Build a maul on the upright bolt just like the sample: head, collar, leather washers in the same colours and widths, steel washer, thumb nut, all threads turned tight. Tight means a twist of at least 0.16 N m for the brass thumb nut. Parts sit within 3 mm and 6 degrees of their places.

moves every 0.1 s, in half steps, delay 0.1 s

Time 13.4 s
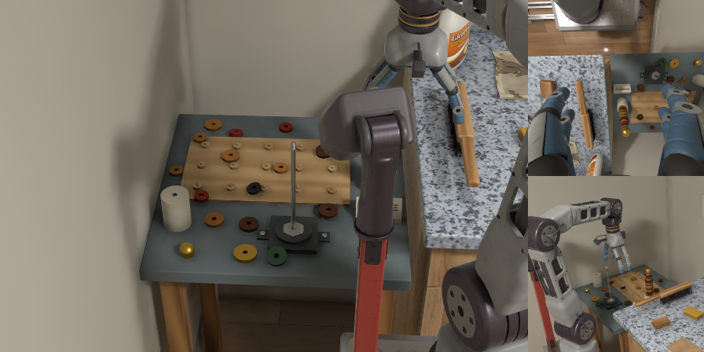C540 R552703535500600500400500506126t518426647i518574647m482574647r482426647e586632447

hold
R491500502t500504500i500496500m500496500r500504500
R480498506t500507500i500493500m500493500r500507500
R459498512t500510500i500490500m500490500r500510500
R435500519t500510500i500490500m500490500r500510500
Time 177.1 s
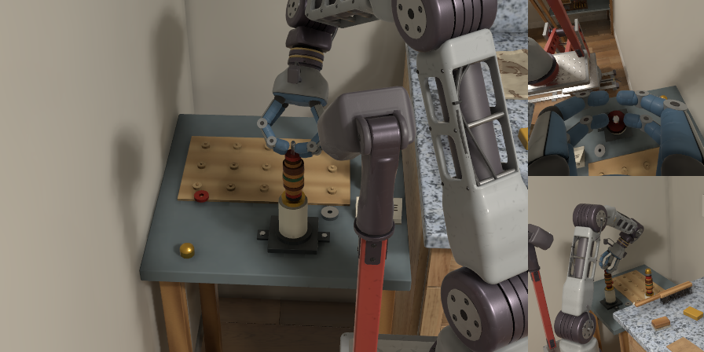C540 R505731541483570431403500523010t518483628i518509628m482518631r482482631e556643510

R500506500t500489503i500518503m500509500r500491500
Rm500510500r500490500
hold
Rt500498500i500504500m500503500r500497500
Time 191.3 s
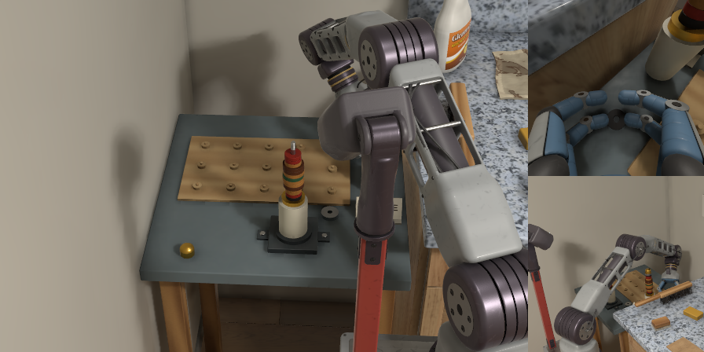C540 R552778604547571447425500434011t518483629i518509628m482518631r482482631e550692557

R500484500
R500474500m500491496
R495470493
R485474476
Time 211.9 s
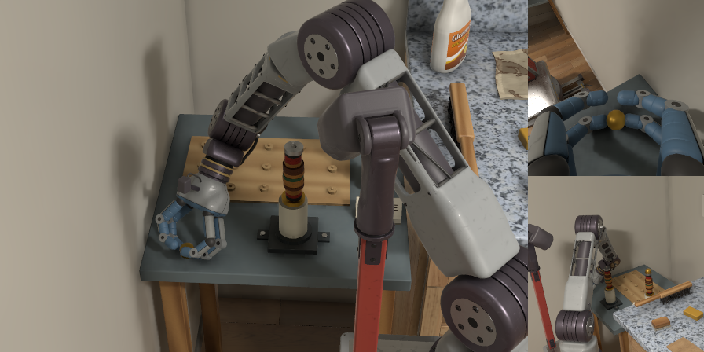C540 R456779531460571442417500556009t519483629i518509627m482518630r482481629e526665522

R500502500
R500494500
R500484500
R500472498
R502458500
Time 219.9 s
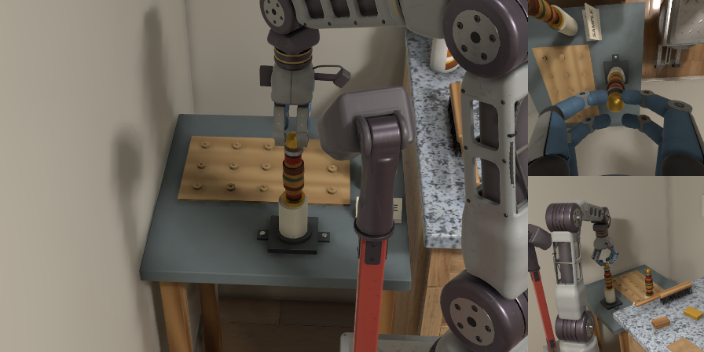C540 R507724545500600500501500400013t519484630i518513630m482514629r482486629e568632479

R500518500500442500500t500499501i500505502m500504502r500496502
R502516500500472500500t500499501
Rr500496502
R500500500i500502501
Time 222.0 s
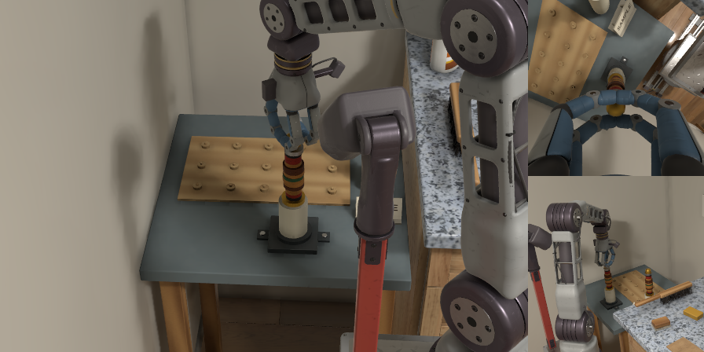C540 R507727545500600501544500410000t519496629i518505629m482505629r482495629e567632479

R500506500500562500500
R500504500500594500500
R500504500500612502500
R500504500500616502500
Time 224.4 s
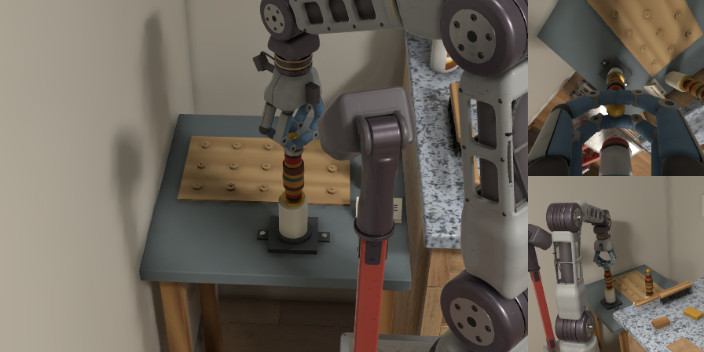C540 R507727545500600500579500561000t519496629i518505629m482505629r482495629e567632479

R500502500500616500500
R500502500500616500500
R500502500500616500500
R500502500500608500500i500475479m500475479r500526479
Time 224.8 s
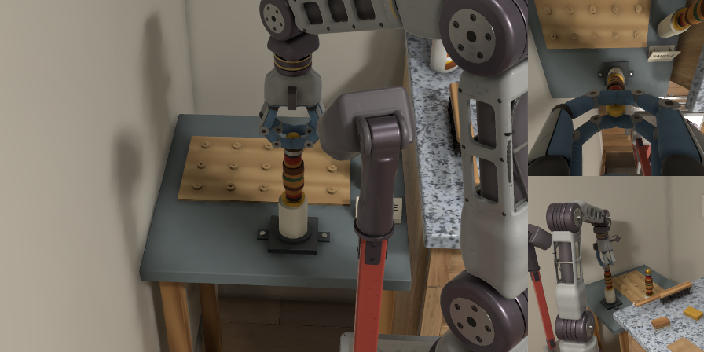C540 R507727545500600500599500485000t519496629i518505629m482505629r482495629e567632480

R500502500500570500500t499512491i500481486m500481486r500520485
R500500500500530500500t499502498i500494496m500494496r500506496
Rt500494501i500505501m500504501r500495501
Rt500494501i500506501m500506501r500494501
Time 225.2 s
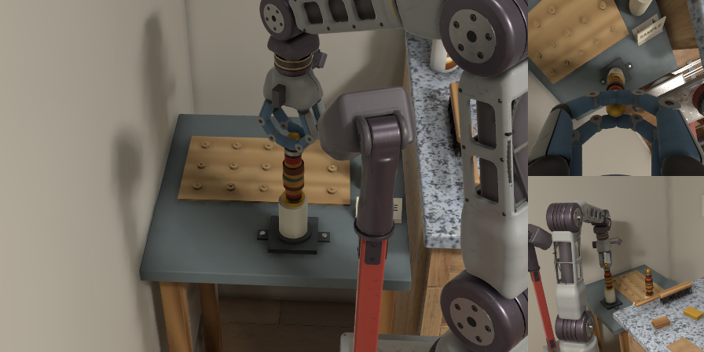C540 R507727545500600500584500446000t518493630i518506629m482506629r482494630e567632480

hold
Ri500504501
hold
R500498500t500499500m500501500r500498500
R500490500t500498500i500501500m500502500
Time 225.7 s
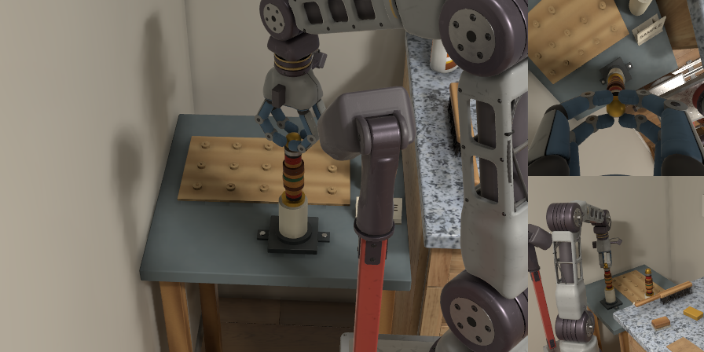C540 R507727545500600500584500446006t518489630i518511631m482511630r482489631e567632480

R500480500i500501500
R500484500t500496500i500504500m500504500r500496500
R500494500t500493500i500508500m500507500r500493500
R500500500t500492500i500509500m500508500r500492500
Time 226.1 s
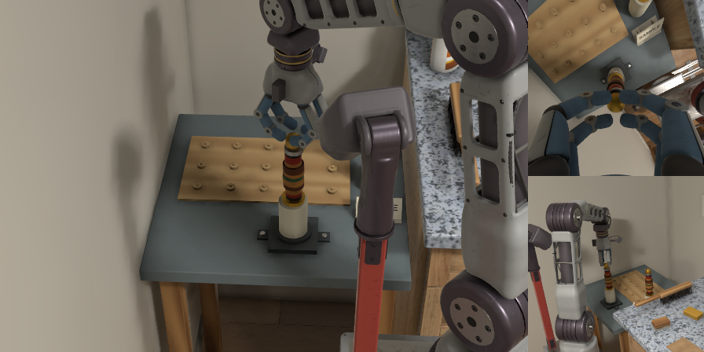C540 R507725545500600500584500446010t518487630i518513631m482513630r482487631e567632479

Ri500506500
hold
Ri500501500
Rr500499500
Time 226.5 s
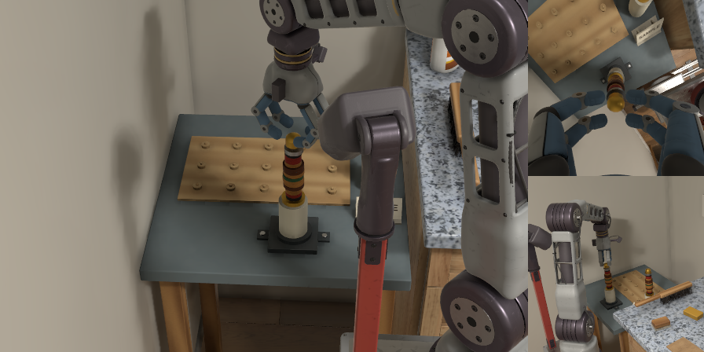C540 R507725545500600500584500446026t518479630i518521631m482521630r482479631e567632479

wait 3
R500500500500456500500
R500500500500410500500
R500500500500386500500
R500500500500386500500
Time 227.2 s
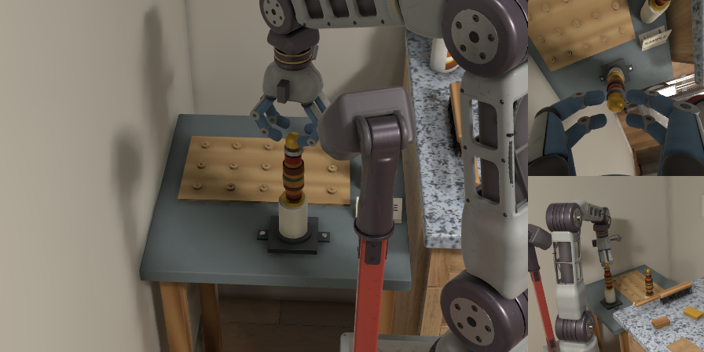C540 R507725545500600500598500482026t518479630i518521631m482521630r482479631e567632479

R500500500500386500500
R500500500500386500500
R500500500500384500500
R500500500500384500500
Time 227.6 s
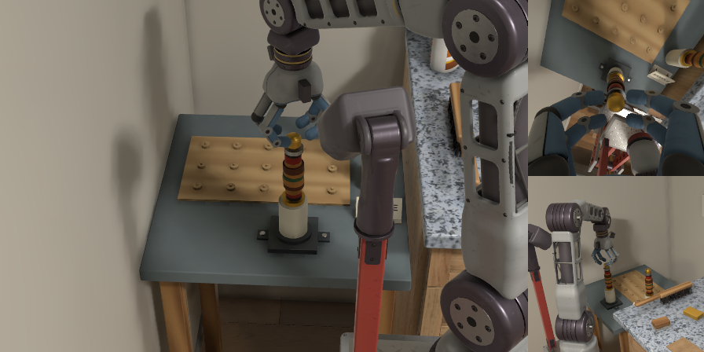C540 R507725545500600500582500558026t518479630i518521631m482521630r482479631e567632479

R500500500500384500500
R500500500500386500500
R500500500500386500500
R500500500500386500500
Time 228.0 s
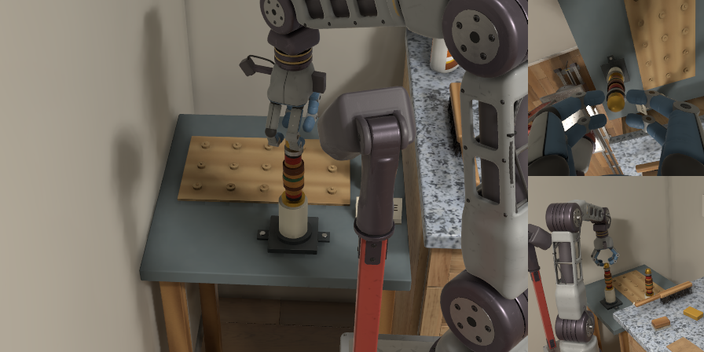C540 R507725545500600500515500599026t518479630i518521631m482521630r482479631e567632479

R500500500500384498500
R500500500500384498500
R500500500500386500500
R500500500500386500500
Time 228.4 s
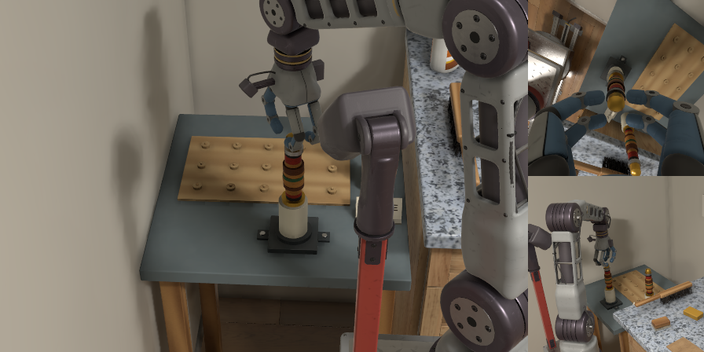C540 R507725545500600500439500579026t518479630i518521631m482521630r482479631e567632479

R500500500500384500500
R500500500500384498500
R500500500500386498500
R500500500500386500500t500502500i500498500m500498500r500502500
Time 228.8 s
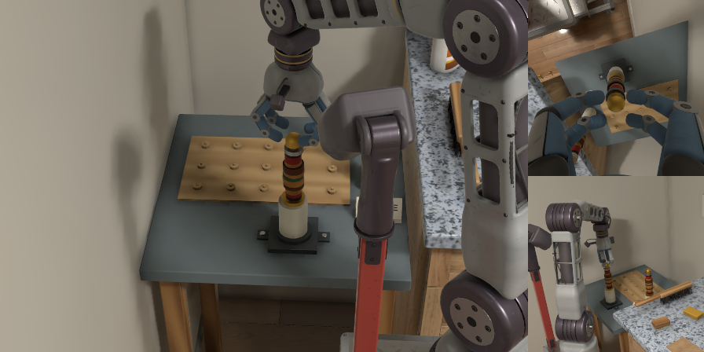C540 R507725545500600501401500511026t518479630i518521631m482521630r482479631e567632479

R500500500500384500500t500505500i500495500m500495500r500505500
R500500500500384498500t500505500
R500500500500386498500t500504500i500496500m500496500r500505500
R500500500500386500500t500500499i500497498m500497498r500503498
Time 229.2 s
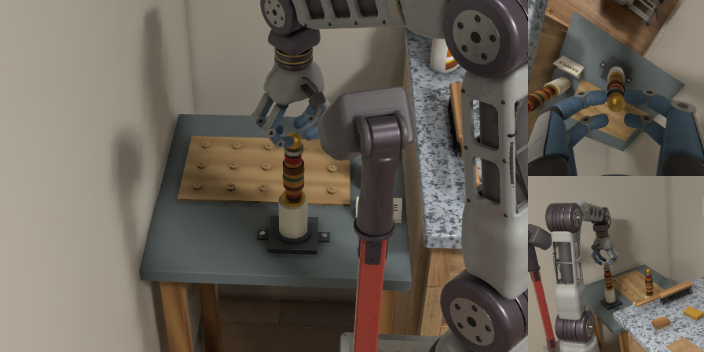C540 R507724545500600501417500444018t518483630i518517631m482517630r482482631e568632479

R500500500500386500500t500505496i500489494m500489494r500511494
R500500500500384498500t500501500i500499500m500499500r500501500
R500500500500384498500t500502500i500496499m500496499r500504499
R500502500500390500500t500498502i500505503m500505503r500495503
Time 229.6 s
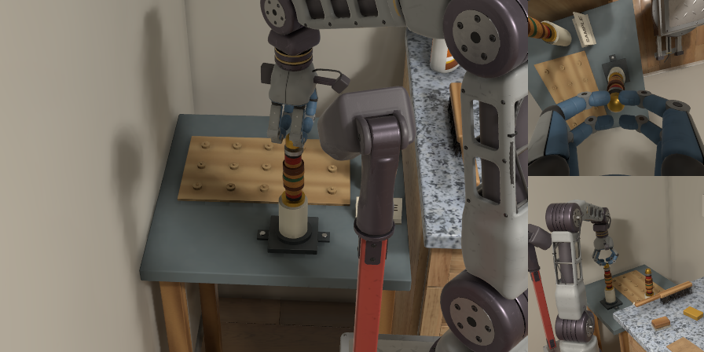C540 R507725545500600501492501400009t518486629i518511628m482511628r482489628e567632479

R500510500500414500500t500499501m500503502
R500518500500444500500t500499501
R500516500500472498500
hold
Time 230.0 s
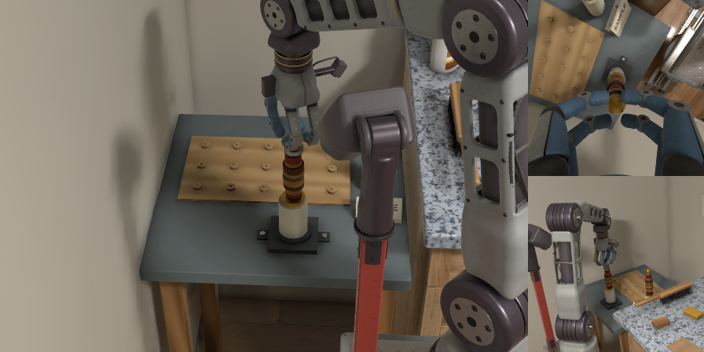C540 R507726545500600500542500409013t518485630i518514630m482514630r482486630e567632479

hold
Rt500503500i500499500m500499500r500501500
Rt500506500i500496500m500495500r500504500
hold
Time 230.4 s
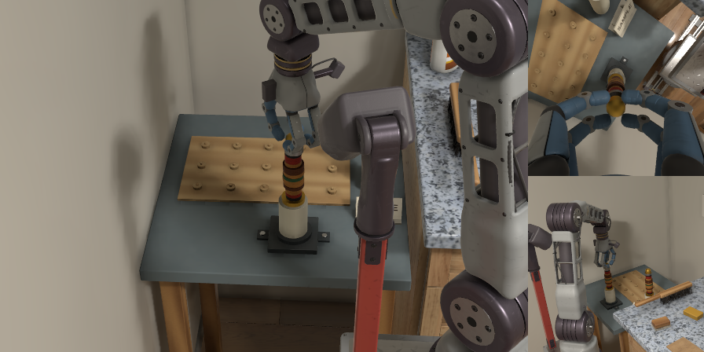C540 R507727545500600501546500411012t518486630i518515630m482514630r482485630e567632479

Rt500504500i500495500m500495500r500505500
Rt500503500i500495500m500495500r500505500
Rt500503500m500495500r500505500
Rt500503500i500495500m500495500r500505500
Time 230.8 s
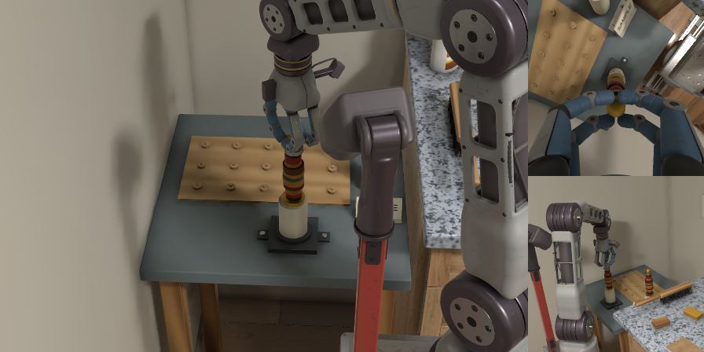C540 R507727545500600501546500411001t518492631i518509630m482508631r482491630e567632479

Rt500504500i500496500r500504500
Rt500506496i500489494m500489493r500511494
Rt500514490i500479485m500479484r500521485
Rt500519484i500473476m500472475r500527476
Ri500474478m500473477
Rt500517486r500527477
hold
Rt500516488i500476481m500474479r500525480
Rt500515489i500477482m500476482r500523482
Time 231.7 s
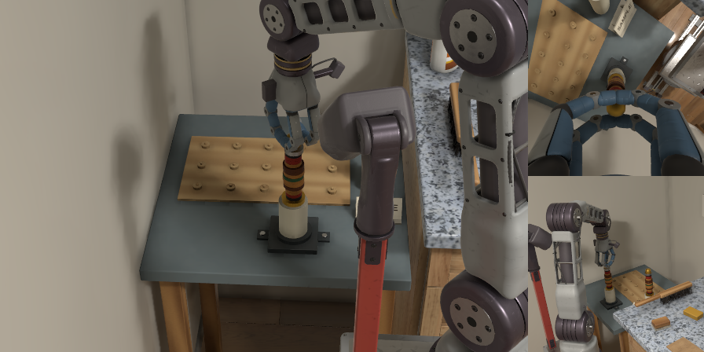C540 R507727545500600501546500411000t518496630i518505630m482505630r482495630e567632479

R500502500500506502500
R500504500500518502500
R500506500500544500500
R500506500500578500500t500516487i500475479m500474478r500525479
R500504500500604500500t500517486i500474478m500474477r500526478
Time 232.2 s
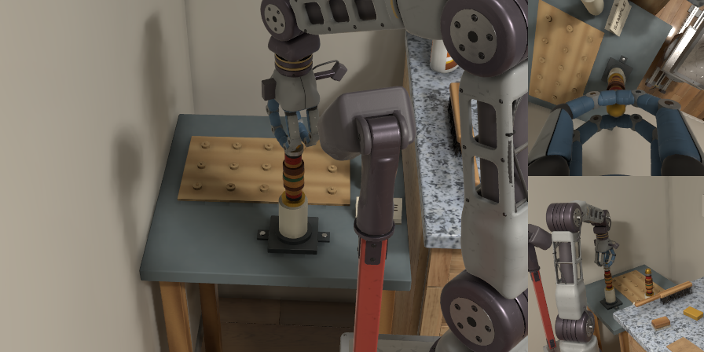C540 R507727545500600501533501406000t518495630i518505630m482504630r482495630e567632479

R500504500500616500500
R500504500500618500500
R500504500500618502500
R500504500500616502500
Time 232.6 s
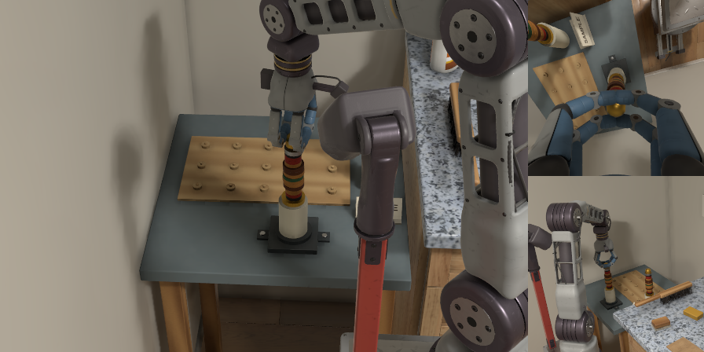C540 R507727545500600501450501413000t518496629i518505630m482504630r482495630e567632479

R500504500500616502500
R500504500500618500500
R500504500500618500500
R500504500500618500500
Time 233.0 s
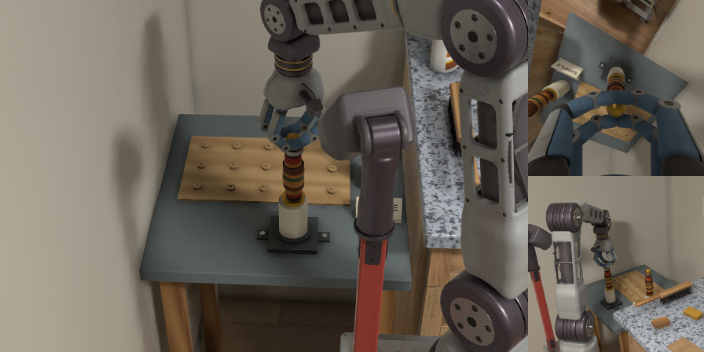C540 R507727545500600501406500466000t518496629i518505630m482504630r482495630e567632479

R500504500500616502500
R500504500500616502500
R500504500500618502500
R500504500500618500500
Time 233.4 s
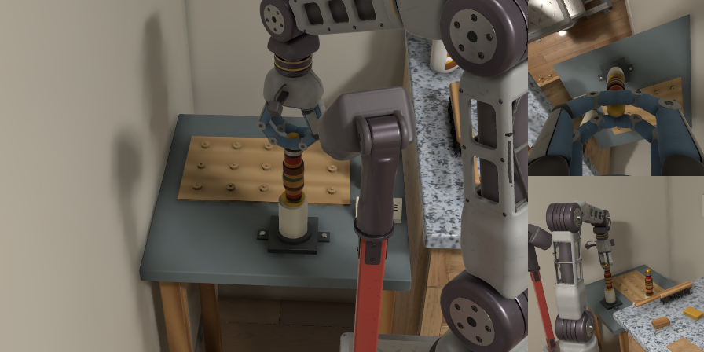C540 R507727545500600501415500553000t518496629i518505630m482504630r482495630e567632479

R500504500500618500500
R500504500500616502500
R500504500500616502500
R500504500500618500500
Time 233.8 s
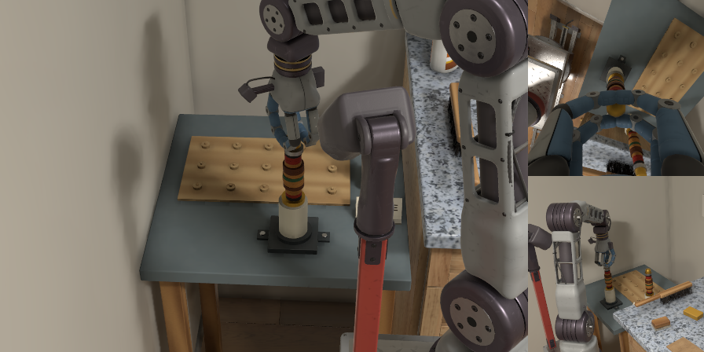C540 R507727545500600501480499598000t518495629i518505630m482504630r482495630e567632479

R500504500500618500500
R500504500500616502500
R500504500500616502500
R500504500500618500500
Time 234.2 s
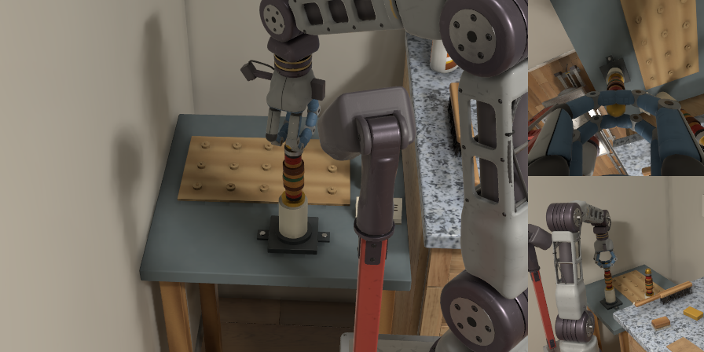C540 R507728545500600500548500588000t518495629i518505630m482504630r482495630e567632479

R500504500500618500500
R500504500500618500500
R500504500500616500500
R500504500500616500500
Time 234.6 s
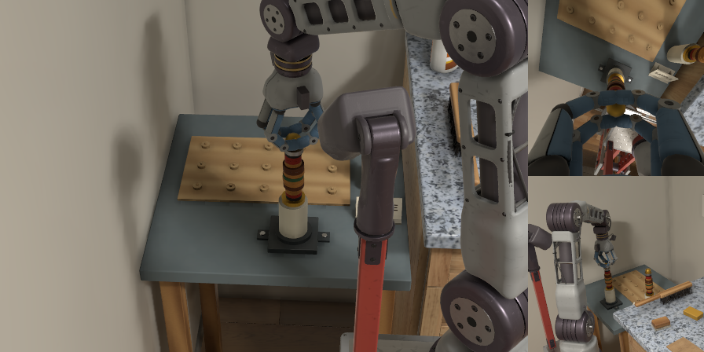C540 R507728545500600500597500525000t518495629i518505630m482504630r482495630e567632479

R500502500500618502500
R500502500500594502500t500515488i500476481m500476479r500524480
R500502500500550500500t500507494i500487491m500487490r500513490
Rt500497500i500500499m500501498r500499498
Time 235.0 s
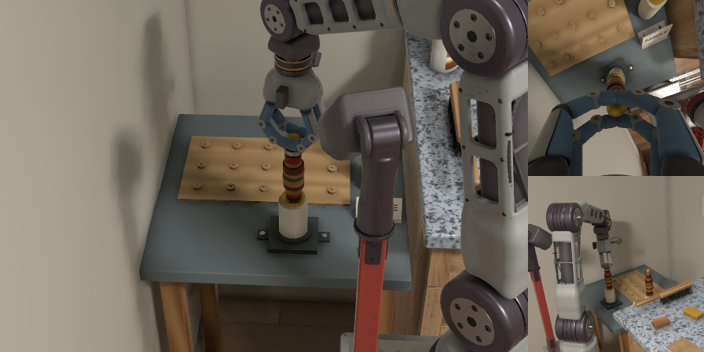C540 R507728545500600500588500452000t518495629i518505630m482504630r482495630e567632479

Rt500494501i500506501m500507500r500494500
hold
R500500500r500494502
Ri500504501m500503501
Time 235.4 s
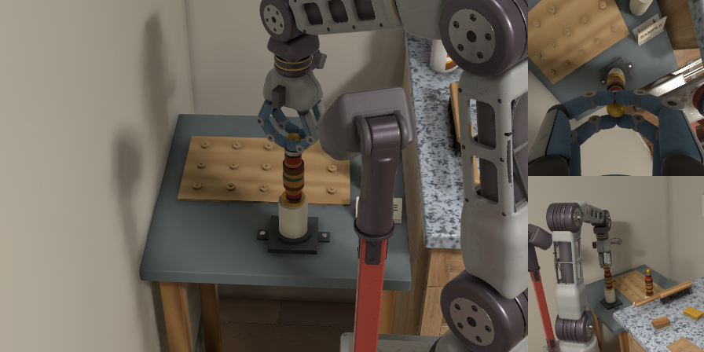C540 R507728545500600500584500446003t518490630i518509630m482510630r482491630e567632480

Ri500501500
R500494500t500498500i500502500m500502500r500498500
R500484500m500501500
R500480500t500497500i500503500m500503500r500497500
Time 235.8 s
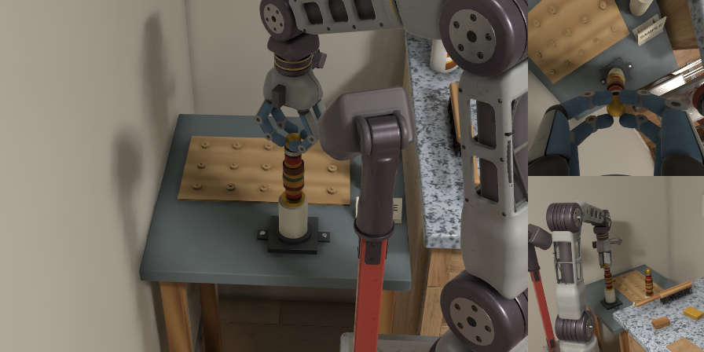C540 R507727545500600500584500446007t518489630i518512630m482512630r482488631e567632479

Rt500494500i500506500m500506500r500494500
Rt500491500i500508500m500508500r500492500
Rt500493500i500507500m500507500r500493500
hold
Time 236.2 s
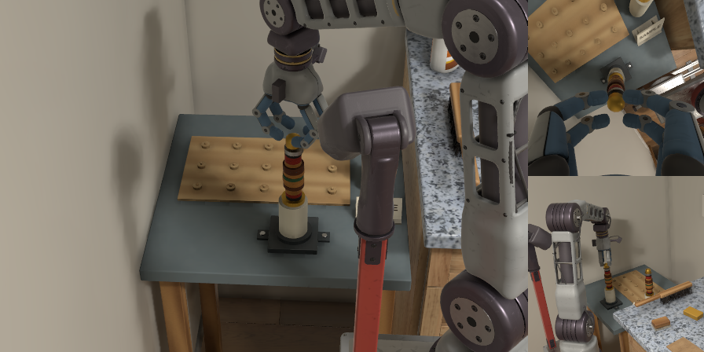C540 R507725545500600500584500446023t518480631i518519630m482519630r482481631e567632479

hold
hold
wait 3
R500500500500456500500
R500500500500412500500
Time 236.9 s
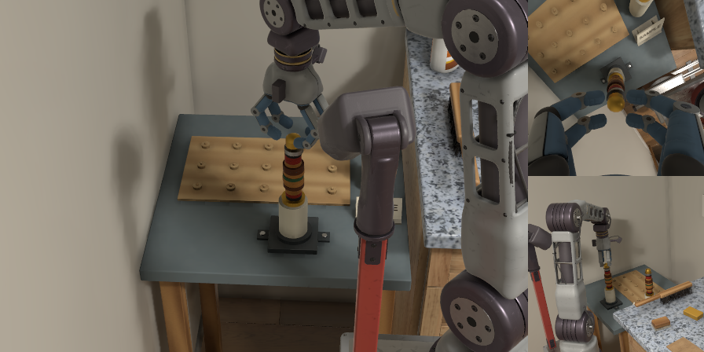C540 R507725545500600500585500448026t518479630i518521630m482521631r482479631e567632479

R500500500500388500500
R500500500500386500500
R500500500500384500500
R500500500500384500500
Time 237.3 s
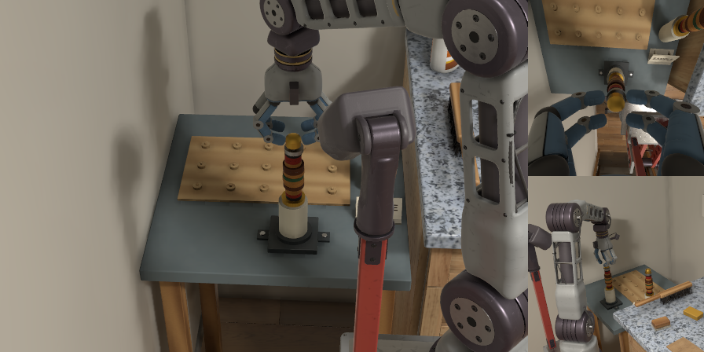C540 R507725545500600500599500512026t518479630i518521630m482521631r482479631e567632479

R500500500500386500500
R500500500500386500500
R500500500500384498500
R500500500500384498500
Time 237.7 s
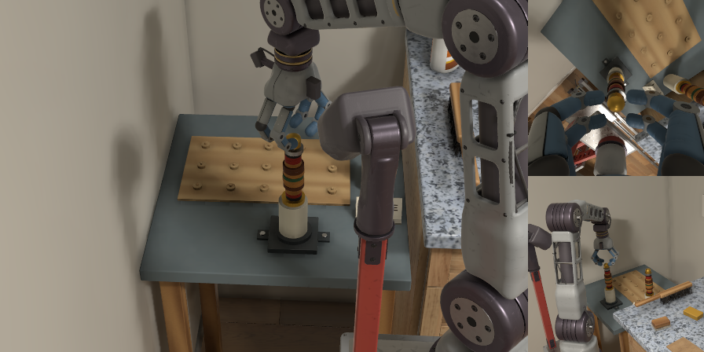C540 R507725545500600500552500585026t518479630i518521630m482521631r482479631e567632479

R500500500500386500500
R500500500500386500500
R500500500500386500500
R500500500500384500500
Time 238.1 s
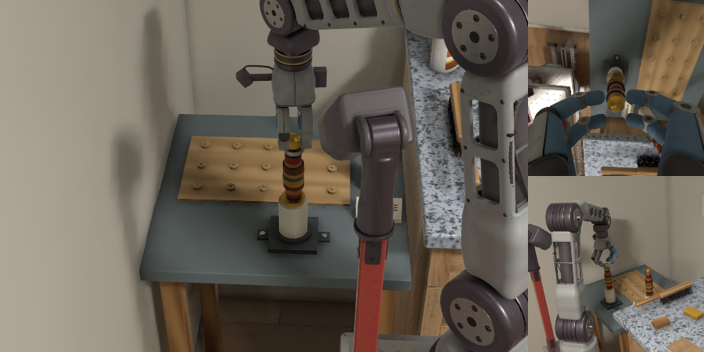C540 R507725545500600500475500597026t518479630i518521630m482521631r482479631e567632479

R500500500500384500500
R500500500500384498500
R500500500500386498500
R500500500500386500500
